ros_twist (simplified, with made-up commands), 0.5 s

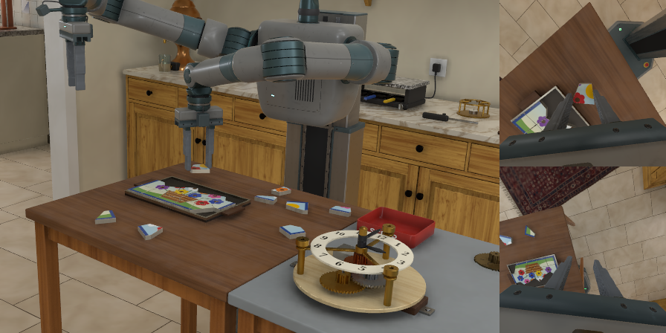R 618 -401 283, 0 0 -100, -46 -89 0, 53. L 400 -151 51, 0 0 -100, -83 56 0, 51. Base. Camera 1874 923 607, -82 -50 -29, -53 85 4

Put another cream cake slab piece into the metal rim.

right_twist: {linear: {x: 0.000, y: 0.000, z: 0.000}, angular: {x: 0.00, y: 0.00, z: 0.00}}
right_gripper: {position: 0.053}
left_twist: {linear: {x: 0.106, y: 0.004, z: -0.002}, angular: {x: 0.00, y: -0.01, z: 1.51}}
left_gripper: {position: 0.046}
cmd_vel: {linear: {x: 0.000, y: 0.000}, angular: {z: 0.000}}
